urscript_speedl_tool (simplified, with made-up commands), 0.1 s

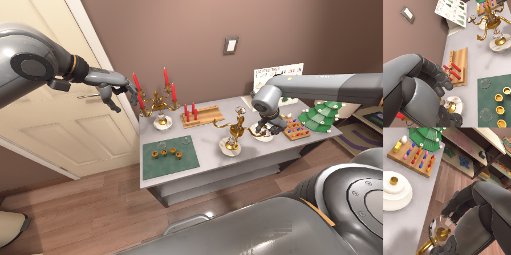R 350 472 375, -3 100 1, 100 3 2, 51, tips 17 10 124, 26 76 125, 6 77 125, -14 43 57. L -223 280 336, 0 100 2, -71 1 -70, 39, tips 17 -19 124, 26 -75 125, 6 -75 125, -13 -40 67. Base. Head -16 50. Camera 690, 0 77 64, 100 0 0

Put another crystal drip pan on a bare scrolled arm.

right: speedl(in_tool([0.000, 0.000, 0.000, 0.00, 0.00, 0.00]), a=5)
right: rq_move(111)
right: set_thumb([0.003, -0.020, -0.002])
right: set_index([0.000, 0.029, -0.001])
right: set_middle([0.000, 0.028, 0.001])
right: set_ring([0.000, 0.000, 0.000])
left: speedl(in_tool([0.000, 0.000, 0.000, 0.00, 0.00, 0.00]), a=5)
left: rq_move(150)
left: set_thumb([0.000, 0.000, 0.000])
left: set_index([0.000, 0.000, 0.000])
left: set_middle([0.000, 0.000, 0.000])
left: set_ring([0.000, 0.000, 0.000])
set_base([0.000, 0.000, 0.00])
set_head([0.00, 0.00])
